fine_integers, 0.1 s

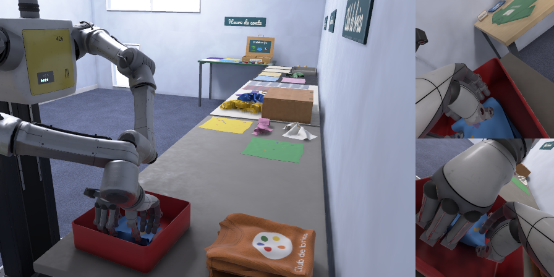R 637 -296 45, 0 2 -100, -1 100 2, 24, tips 15 31 134, 25 71 135, 6 71 135, -11 71 132. L 546 -305 46, 0 -1 -100, -1 100 -1, 24, tips 15 -30 134, 24 -71 135, 6 -70 135, -12 -71 131. Base. Camera 1042 -972 586, -30 90 -33, 95 32 3
63693,-29581,4461,140,-31391,-260,2408,1526,3062,13429,2474,7099,13518,641,7080,13502,-1150,7128,13154,54642,-30495,4580,-146,31394,-212,2430,1523,-3017,13386,2443,-7096,13500,642,-7037,13490,-1155,-7112,13113,0,0,0

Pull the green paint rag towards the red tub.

63767,-29580,5336,133,-31383,-270,2398,1512,3077,13429,2460,7101,13491,654,7104,13490,-1147,7135,13151,54651,-30612,5421,-143,31427,-228,2474,1509,-3035,13396,2439,-7089,13501,627,-7089,13494,-1152,-7119,13110,-3,-13,-1
